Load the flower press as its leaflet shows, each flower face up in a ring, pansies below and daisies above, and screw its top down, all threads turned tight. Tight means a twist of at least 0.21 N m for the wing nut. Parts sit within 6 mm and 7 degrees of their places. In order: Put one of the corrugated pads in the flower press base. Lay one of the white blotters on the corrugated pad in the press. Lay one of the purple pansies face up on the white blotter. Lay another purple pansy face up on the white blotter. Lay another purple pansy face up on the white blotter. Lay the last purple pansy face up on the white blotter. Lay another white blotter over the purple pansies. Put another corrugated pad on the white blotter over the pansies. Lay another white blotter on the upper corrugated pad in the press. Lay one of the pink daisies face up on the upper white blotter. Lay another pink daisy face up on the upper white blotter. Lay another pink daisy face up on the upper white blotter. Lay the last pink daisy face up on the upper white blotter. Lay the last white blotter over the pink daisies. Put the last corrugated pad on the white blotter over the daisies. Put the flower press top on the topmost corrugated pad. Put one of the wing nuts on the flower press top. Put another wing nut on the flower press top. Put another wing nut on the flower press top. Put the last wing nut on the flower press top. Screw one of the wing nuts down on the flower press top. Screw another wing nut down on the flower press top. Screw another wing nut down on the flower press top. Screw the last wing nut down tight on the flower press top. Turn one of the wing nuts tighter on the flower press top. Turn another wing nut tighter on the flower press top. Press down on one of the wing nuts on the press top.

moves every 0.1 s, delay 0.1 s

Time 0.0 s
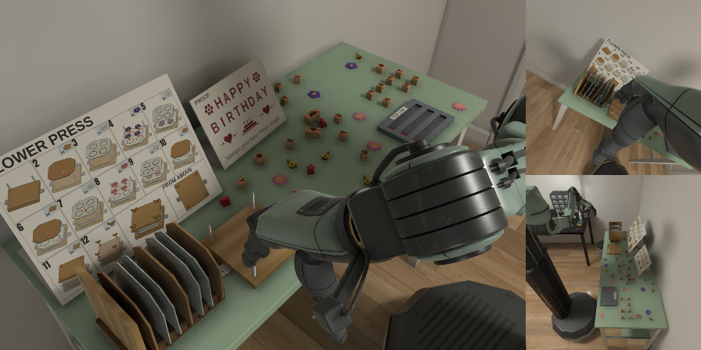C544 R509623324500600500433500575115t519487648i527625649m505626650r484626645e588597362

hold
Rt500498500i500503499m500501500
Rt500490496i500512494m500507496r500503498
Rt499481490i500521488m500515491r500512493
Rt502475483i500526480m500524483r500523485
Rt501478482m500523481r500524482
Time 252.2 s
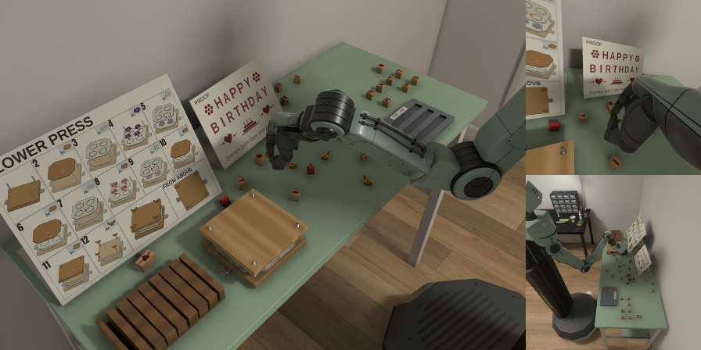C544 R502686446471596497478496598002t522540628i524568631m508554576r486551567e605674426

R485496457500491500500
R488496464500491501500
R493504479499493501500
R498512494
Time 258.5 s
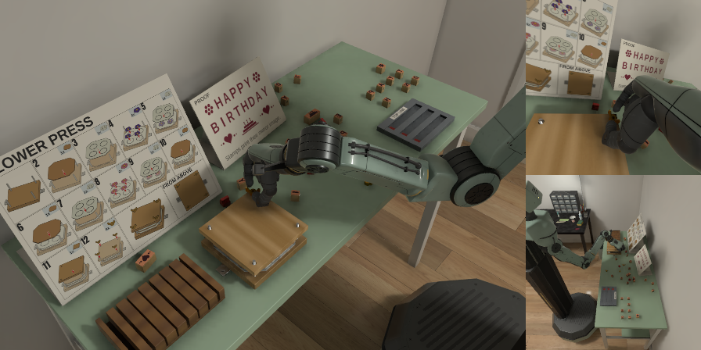C544 R493691430472596495466495594014t523532629i523578631m508553581r486549573e602671421

Rm500500506r500500505
R500498500m500499505
R500490500500500499500
R502483501501498499500
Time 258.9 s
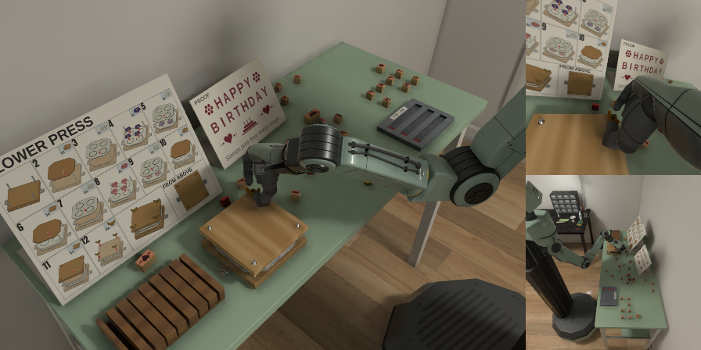C544 R493689430473596495466495594015t522532629i523580631m508552589r486549579e601671421

R505485503501491499500
R510492505501484498500
R516497507501481498500
R521500509502481498500
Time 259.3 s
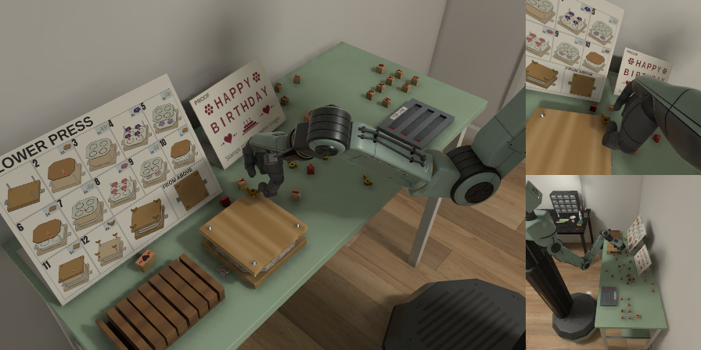C544 R498685431476597492448495585015t522532629i523580631m508552589r486549579e605674424

R525503511502482497500
R527504512502481497500
R529505513502481498500
R530505513502482498500
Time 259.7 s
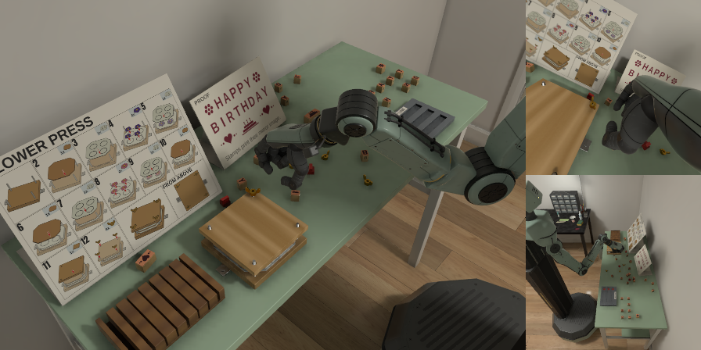C544 R508686436482598490428494569015t522532629i523580631m508552589r486549579e614678428

R531505513502482498500
R532506513502481498500
R532507513502481498500
R532507513502482498500
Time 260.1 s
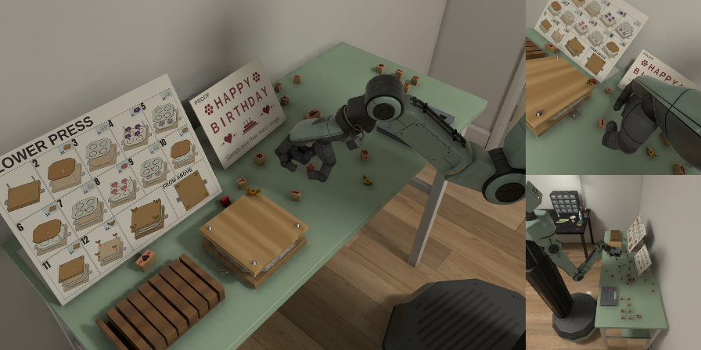C544 R522689441488599489411494545015t522532629i523580631m508552589r486549579e628682433

R533506513503482498500
R533506513503481498500
R533507513503481498500
R533507513503481498500
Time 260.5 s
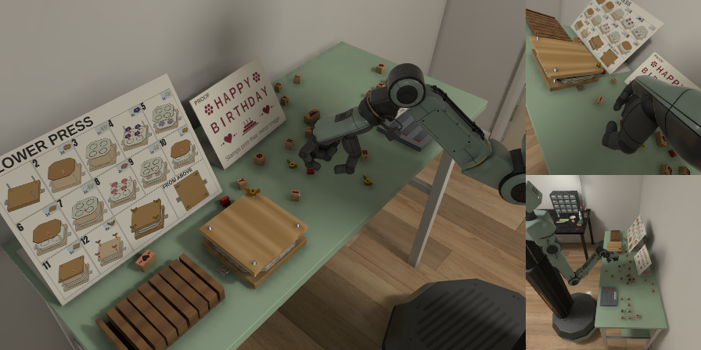C544 R537691447493599491402495518015t522532629i523580631m508552589r486549579e639684434

R533507513503481498500
R533506512503482498500
R532506511503482498500
R531506511503481498500
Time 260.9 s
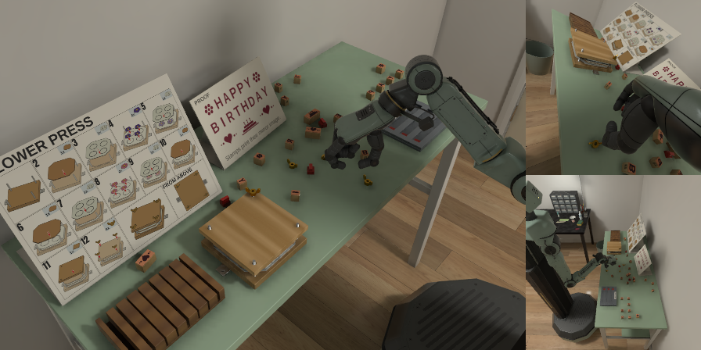C544 R552694453497600494401496489015t522532629i523580631m508552589r486549579e647685433

R528504510502481499500
R525502509502482499500
R520499506503484499500
R513498504502486499500
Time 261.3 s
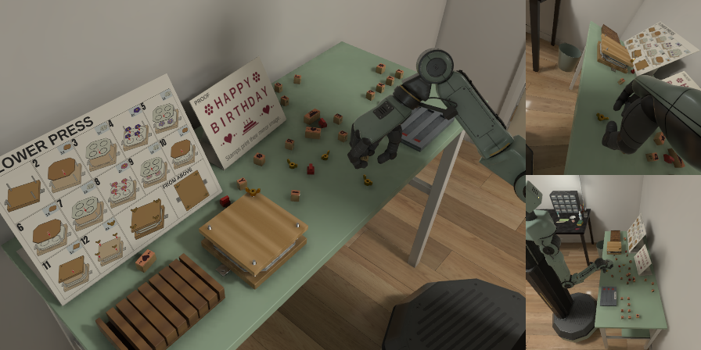C544 R564695457497600498408497462015t522532629i523580631m508552589r486549579e650685433

R502504502501491499500
R495509501
R495507500500499499500
hold
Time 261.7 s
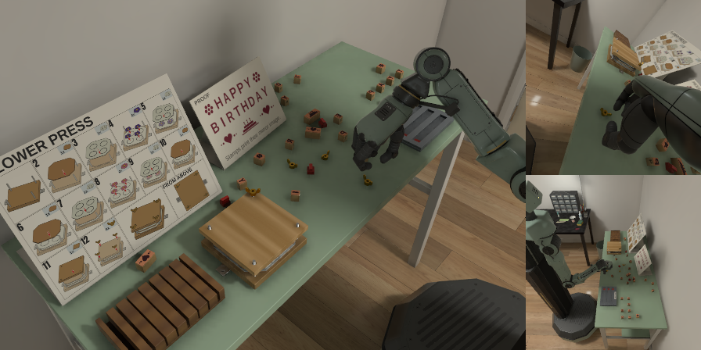C544 R565697458498600499412498452015t522532629i523580631m508552589r486549579e649685434

hold
hold
hold
R495505493
R490511487
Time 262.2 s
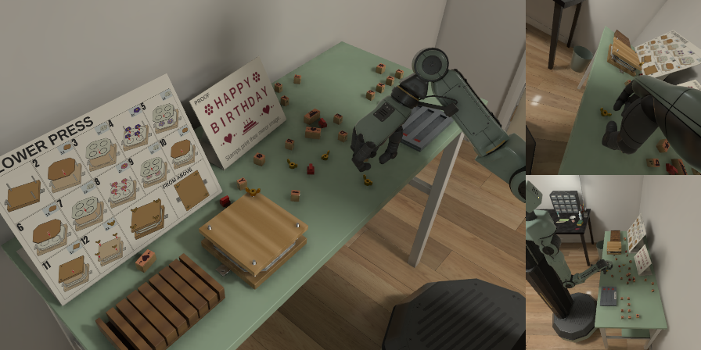C544 R564697457498600499412498452015t522532629i523580631m508552589r486549579e649685434

R491517489
R494519493
R498518497
R500513500
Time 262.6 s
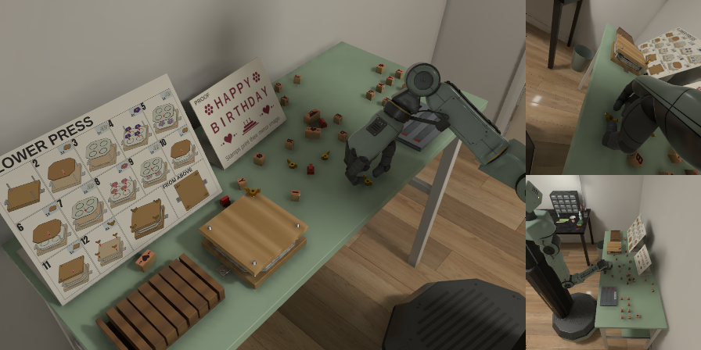C544 R561705453499600499413498452015t522532629i523580631m508552589r486549579e651685432

R500507500
hold
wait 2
Rt500503500i500496500
Rt500505500i500495500
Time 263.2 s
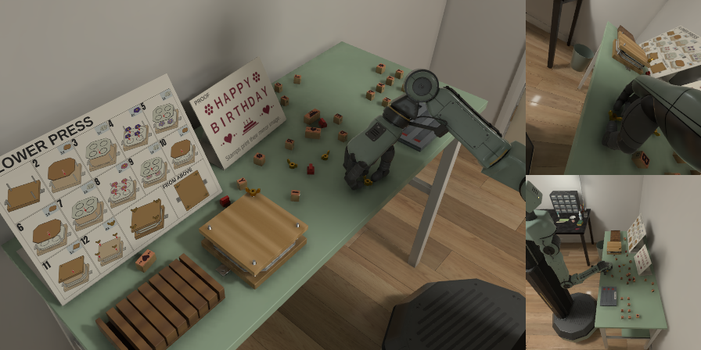C544 R561708453498600499413498452015t522532629i523580631m508552589r486549579e652685431

Ri500495500
Ri501495500
Ri501495500
Rt500501500i501495500
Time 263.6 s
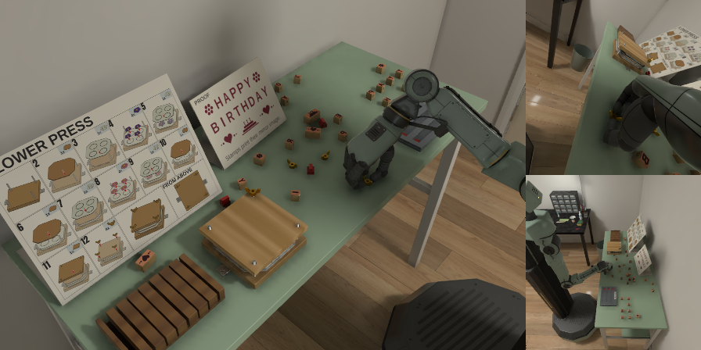C544 R561708453498600499413498452007t522537629i524574631m508552589r486549579e652685431

Rt500502500i500495500
Rt500503500i500495500
Rt501500500i500499500
Rt501501499i501498498m500500499
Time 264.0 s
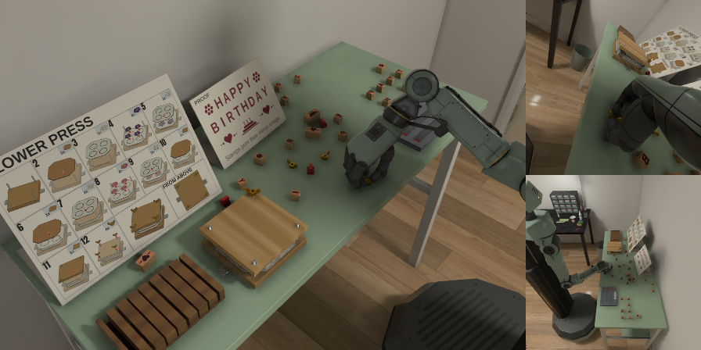C544 R561708453498600499413498452003t522539629i524569631m508552589r486549579e652685431

Rt501504497i501495496m500500496r500500497
Rt500507497i501493496
R500499500i501494497m500500496r500500496
R500496500t500507497i501493497m500500496r500500497
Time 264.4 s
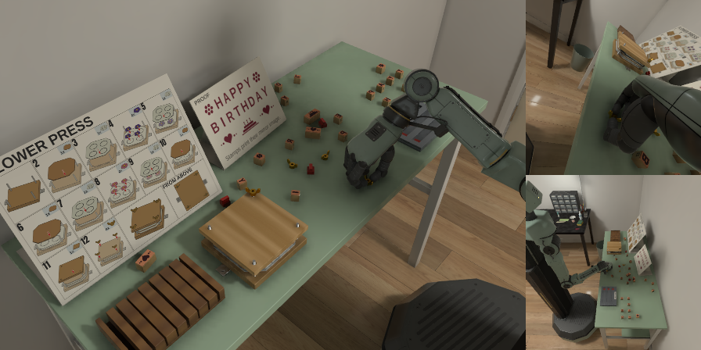C544 R561708453498600499413498452002t523539628i525568630m508553586r486549577e652685431

R500493500t500504499i501495498m500500496r500500497
R500490500t500502500i500497499m500500496r500500497
R500487500m500500496r500501497
R500485500r500501497
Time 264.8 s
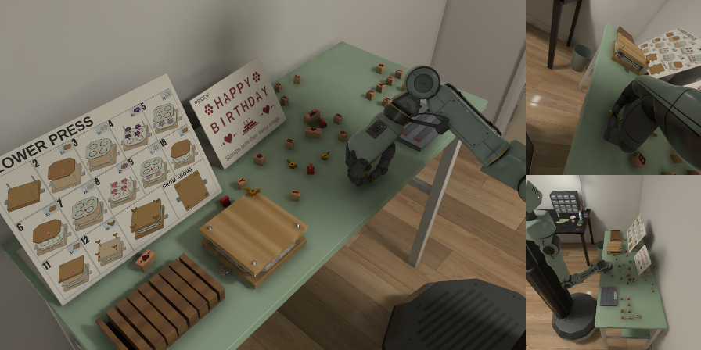C544 R561705453498600499412498452002t522540628i524568631m508553582r486549574e651685432

R500486500t500503499m500501498
R500490500
R500495500
hold
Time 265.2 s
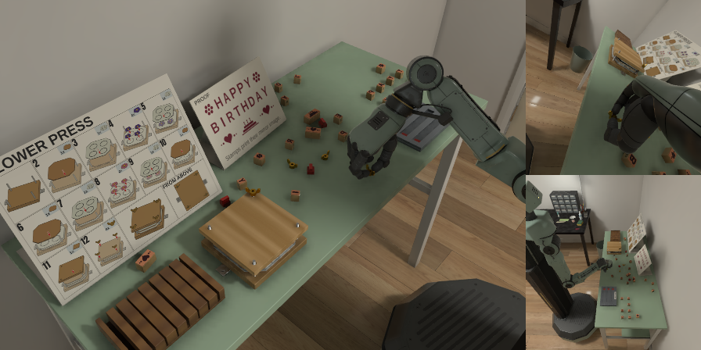C544 R561699453498600499412498452003t522539629i524568631m508553578r486550571e649685433

R500499500
hold
hold
hold
R489496490500503499500
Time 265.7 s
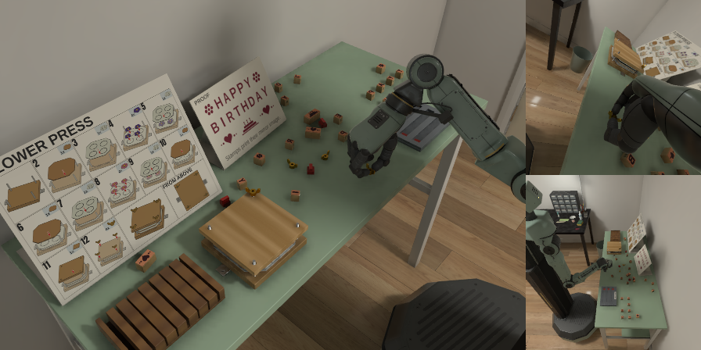C544 R561699453498600499413498452003t522539629i524568631m508554578r486550571e649685434

R477493479500507499500
R468490471500510499500
R464488466499511499500t500504498i501496498r500501499
R461487463499512500500i501495498m500500499r500501498
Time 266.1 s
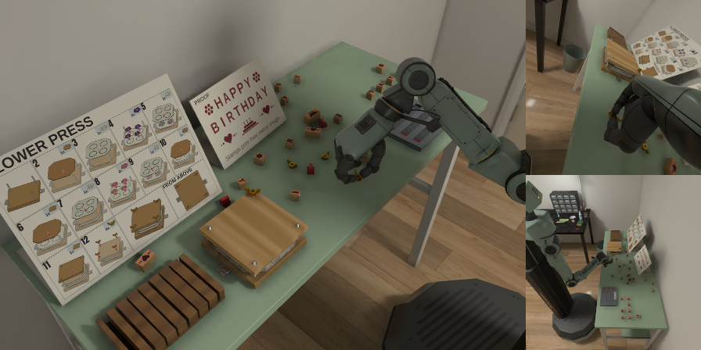C544 R550695443501600499408500462003t522539629i524568631m508554578r486550571e645685434

R461487463499512501500t500505498i501494497m500500498
R461487463499513501500t501506498r500501498
R462487462499513500500i501493496
R462488462500513500500t501507497
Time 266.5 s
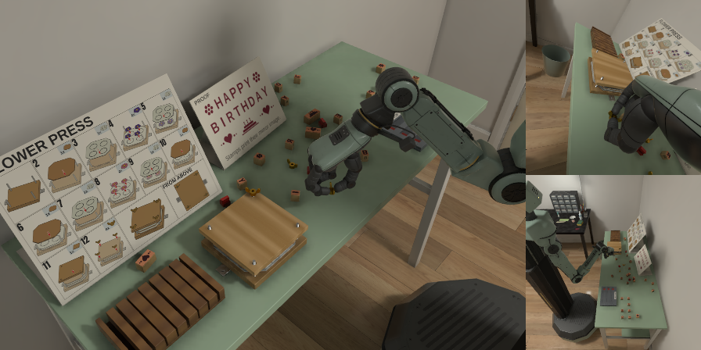C544 R533690427501600498402501480002t522540628i524568631m508554577r486551568e632683434

R463487464500514501500t501508497i502492496
R468487469500514501500m500501499
R476490476500512501500
R487500487500508501500
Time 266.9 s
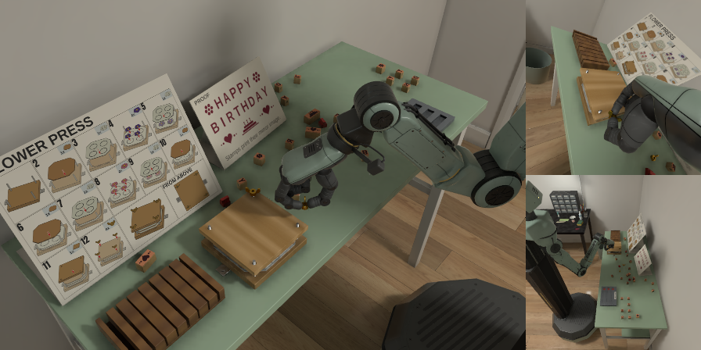C544 R518684412501600498400501500002t522540628i525568631m508554576r486552568e617679427

R496510496
R500510500t500506498
R501504501t500503499i500494497
Ri500495497m500499501
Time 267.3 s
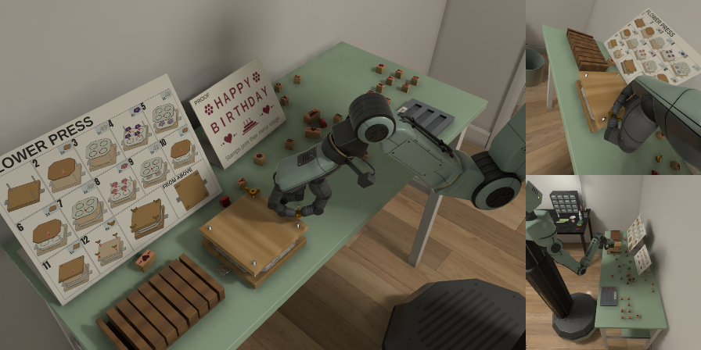C544 R516687410501600498400501505002t522540628i525568631m508554576r486552568e616679425

Rm500499502r500499501
hold
Rm500500502r500499502
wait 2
R500502496500500501500
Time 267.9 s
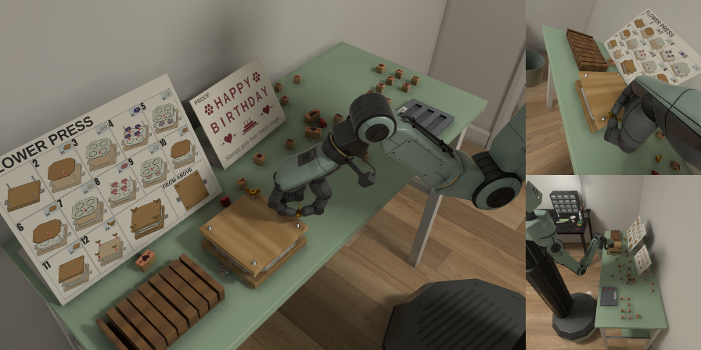C544 R516687410500600498400500505002t522540629i524568631m508554578r486551570e616679426

R500504493501500502500
R500505494
R500504495
R500504498
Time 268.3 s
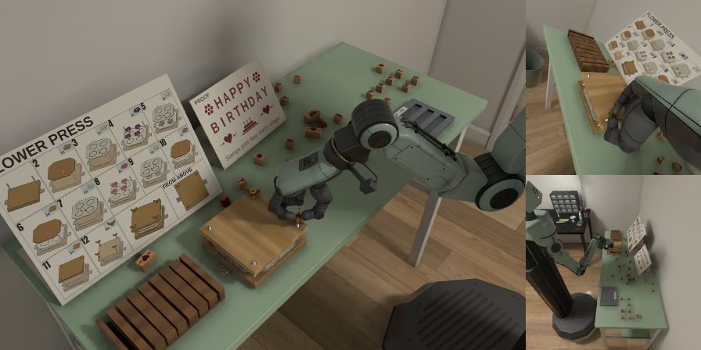C544 R516689408499600499400499505002t522540629i524568631m508554578r486551570e618679425

R500504500
R500503501
hold
R499501500
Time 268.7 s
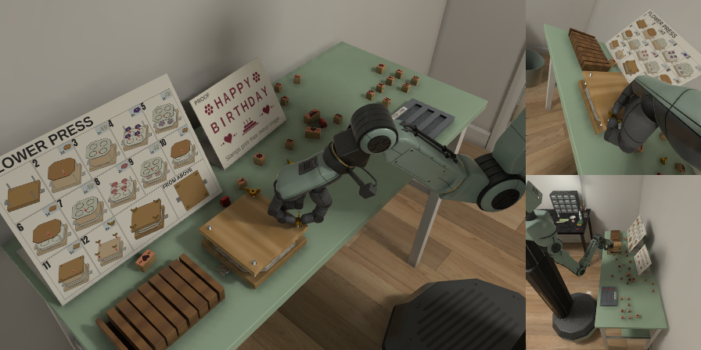C544 R516690408499600499400499505002t522540629i524568631m508554578r486551570e619679425

R500501499
hold
hold
R501500500
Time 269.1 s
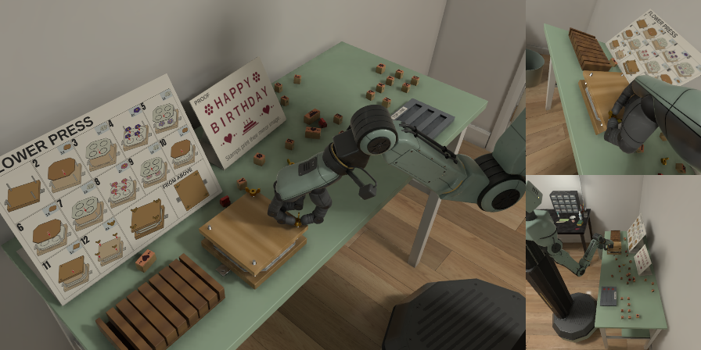C544 R516690407499600499400499505002t522540629i524568631m508554578r486551570e619679425

R501500501
R500501501
hold
hold
hold
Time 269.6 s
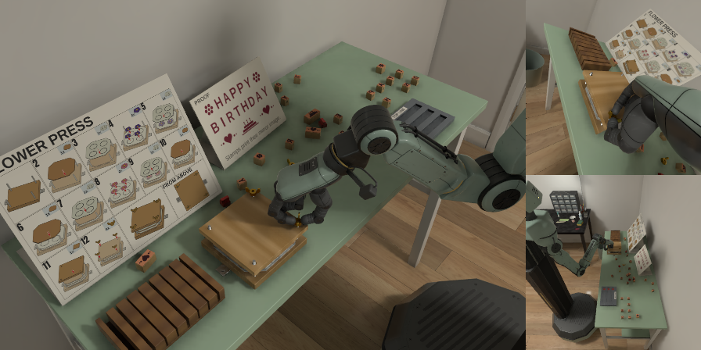C544 R516691408499600499400499505002t522540629i524568631m508554578r486551570e619680425

R499501500
R498501500
hold
hold
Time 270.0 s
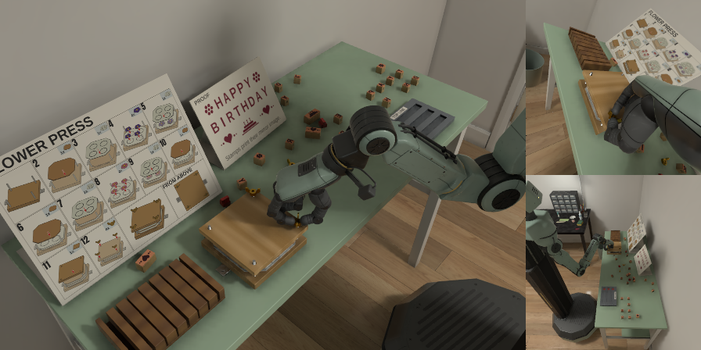C544 R516691408499600499400499505002t522539629i524568631m508554578r486551570e619679425

R500500499
hold
R501500500
R500501501
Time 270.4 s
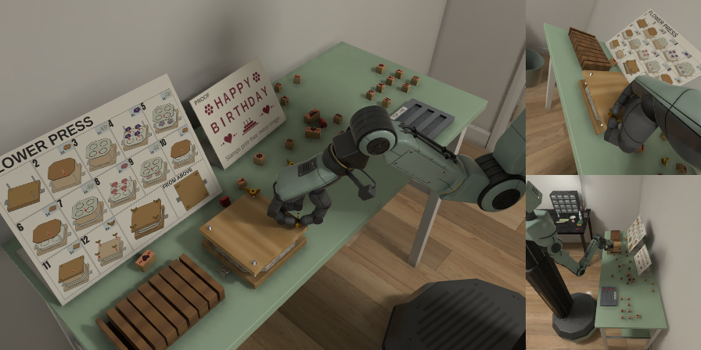C544 R516691408499600499400499505002t522539629i524568631m508554578r486551570e619680425

hold
hold
Ri501496498
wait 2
R501500499t500502499i500498499
R501497499t499500500i499500500
R501488500t500499500
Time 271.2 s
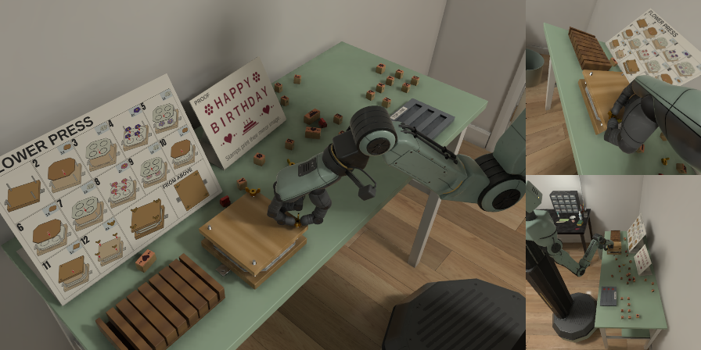C544 R516691408499600499400499505003t522539629i524568631m508554578r486551570e619680425

R502480502500501500500i500501499
R507484515500507500500t501498500i500502499m500500501r500500501
R513493529500512500500t500495500i499508500m500499506r500499505
R518500539500513500500t500492500i499510500m500500507r500499506
